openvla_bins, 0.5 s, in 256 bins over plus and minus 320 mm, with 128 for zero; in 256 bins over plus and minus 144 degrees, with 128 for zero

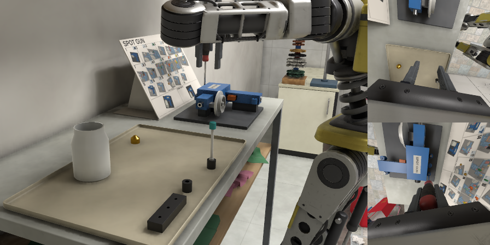R 82 -279 1371, -1 96 29, -100 -3 6, 29. L 70 -167 1048, -1 95 31, 89 16 -44, 46. Base. Camera 391, 1 -95 -31

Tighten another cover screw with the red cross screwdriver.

128 131 129 128 108 122 44 128 128 128 128 128 128 106 128 128 128
